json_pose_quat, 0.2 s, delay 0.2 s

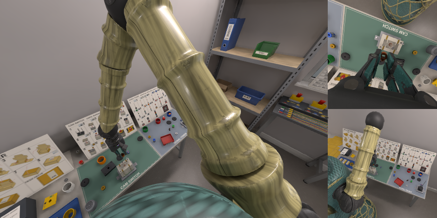R 527 99 190, 0 -1 -100, -39 92 -1, 17. Base. Camera 128 -29 838, 70 -27 -66, -36 -93 0
{"arm": {"position": [0.527, 0.099, 0.190], "rotation": [0.001, 0.200, -0.980, 0.004], "gripper": 0.017}, "base": [0.000, 0.000, 0.000]}

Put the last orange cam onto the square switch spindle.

{"arm": {"position": [0.517, 0.117, 0.177], "rotation": [0.003, 0.183, -0.983, -0.002], "gripper": 0.009}}
